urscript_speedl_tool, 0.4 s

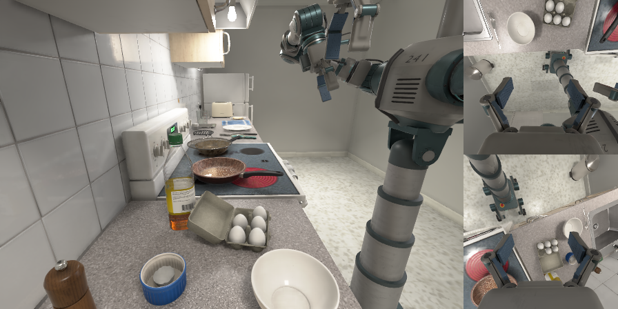R 262 30 582, 24 89 -38, -28 -31 -91, 96. L 187 -44 388, 0 100 0, 9 0 100, 96. Base. Camera 394, 0 31 95, 100 1 0

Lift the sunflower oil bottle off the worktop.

speedl(in_tool([-0.032, 0.204, 0.080, -0.89, 0.56, 0.65]), a=5) # right
rq_move(0) # right
speedl(in_tool([0.000, 0.000, 0.000, 0.00, 0.00, 0.00]), a=5) # left
rq_move(0) # left
set_base([0.000, 0.000, 0.000])
